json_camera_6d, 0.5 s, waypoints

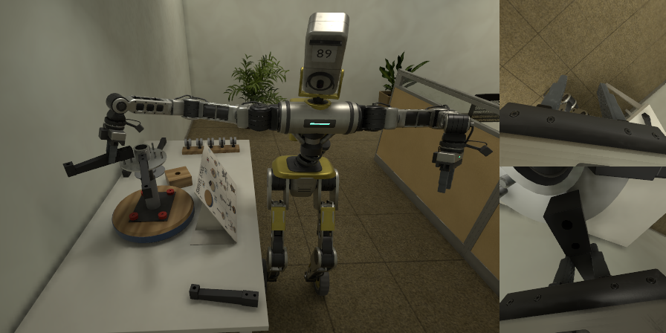R -519 -31 1007, -29 90 32, 63 43 -64, 26. L 650 68 902, -1 97 24, -75 15 -64, 52. Base. Camera 839, 1 -86 -51
{"right": {"position": [-0.519, -0.031, 1.007], "rotation": [0.718, -0.018, 0.696, 0.632, 0.434, -0.642], "gripper": 0.026}, "left": {"position": [0.650, 0.068, 0.902], "rotation": [0.660, 0.182, -0.729, -0.751, 0.151, -0.642], "gripper": 0.052}, "base": [0.000, 0.000, 0.000]}

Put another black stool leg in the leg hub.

{"right": {"position": [-0.518, -0.021, 1.014], "rotation": [0.719, -0.016, 0.695, 0.632, 0.433, -0.643], "gripper": 0.000}, "left": {"position": [0.650, 0.068, 0.902], "rotation": [0.660, 0.182, -0.729, -0.751, 0.151, -0.643], "gripper": 0.052}, "base": [0.000, 0.000, 0.000]}
